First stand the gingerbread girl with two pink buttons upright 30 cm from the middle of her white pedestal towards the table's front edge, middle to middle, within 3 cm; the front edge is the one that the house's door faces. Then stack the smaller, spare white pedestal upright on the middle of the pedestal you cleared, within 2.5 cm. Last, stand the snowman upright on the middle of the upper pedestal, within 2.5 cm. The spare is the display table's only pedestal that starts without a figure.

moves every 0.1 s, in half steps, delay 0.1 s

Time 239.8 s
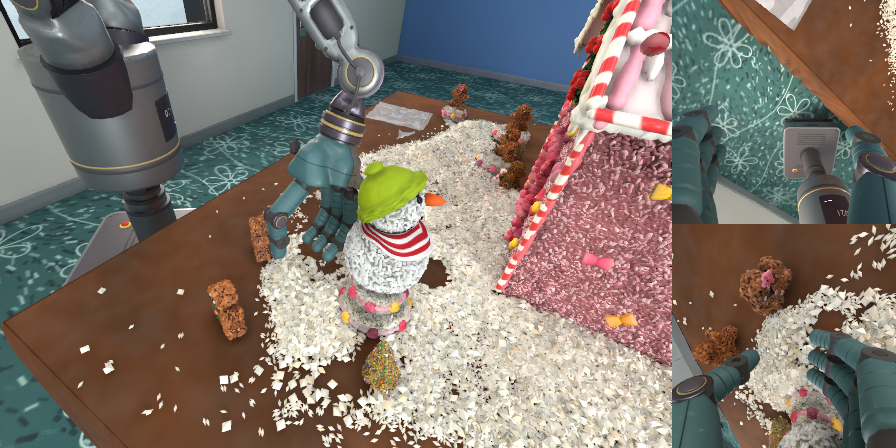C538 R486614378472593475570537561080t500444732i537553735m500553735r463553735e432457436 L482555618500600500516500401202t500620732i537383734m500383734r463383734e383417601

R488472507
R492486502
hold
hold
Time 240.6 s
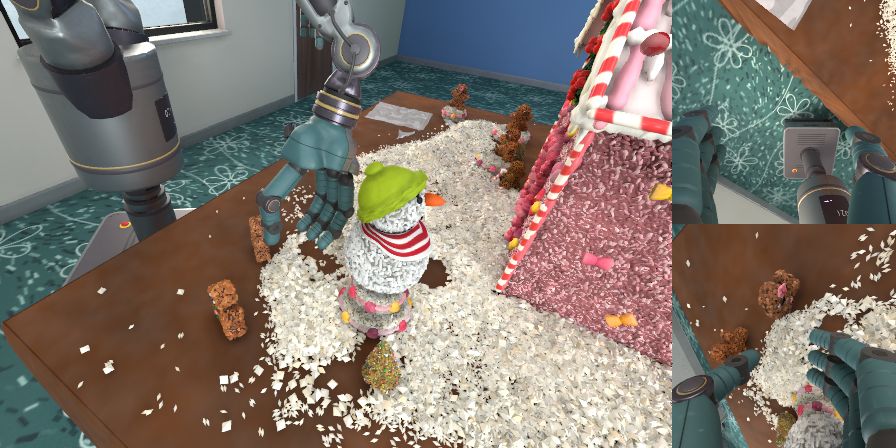C538 R485610380472593476570537560080t500444732i537553735m500553735r463553735e431456437 L482555618500600500517500401202t500620732i537383734m500383734r463383734e383417601

R520544537
R517552532
R510552522
R502538508e520534512
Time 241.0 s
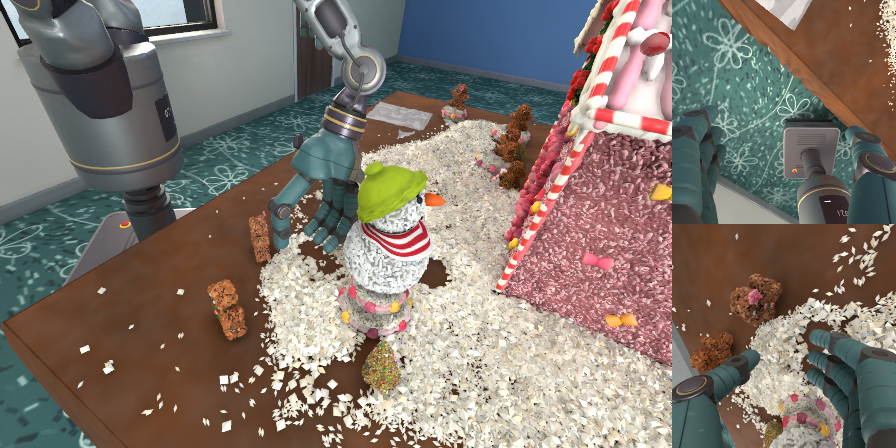C538 R488620386470592476570538560080t500444732i537553735m500553735r463553735e437465439 L482555618500600500516500401202t500620732i537383734m500383734r463383734e383417601

R499520503e510520506
R498508501e505512502
R496506502
hold
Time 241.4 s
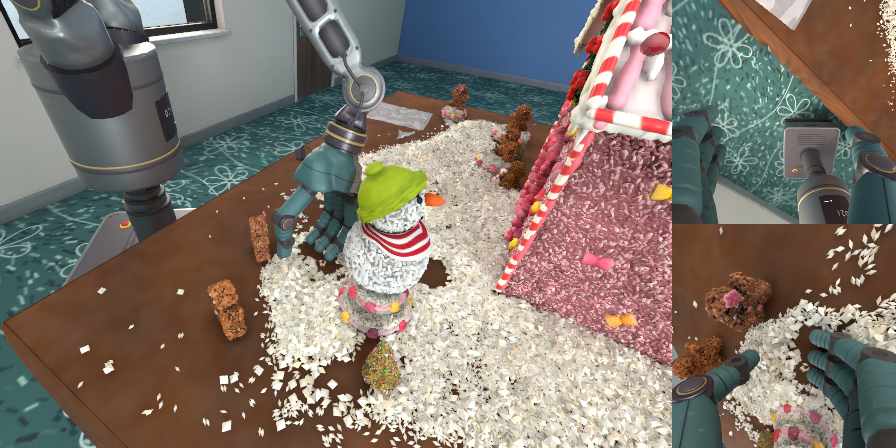C538 R489625387471593476570538560080t500444732i537553735m500553735r463553735e438467440 L482555618500600500517500401202t500620732i537383734m500383734r463383734e383417601

hold
hold
R498498501m500501500
hold
